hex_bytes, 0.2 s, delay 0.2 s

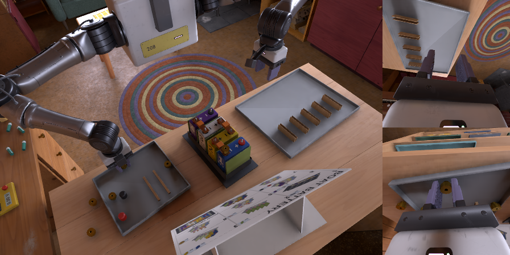R -321 771 447, 0 100 0, 80 0 60, 23. L 198 591 678, 0 100 0, -56 0 83, 47. Base. Camera 799, -8 79 61, 100 10 0

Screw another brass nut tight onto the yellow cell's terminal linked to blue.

7B18636BA7FE801698FF8800800800800800800808800800800
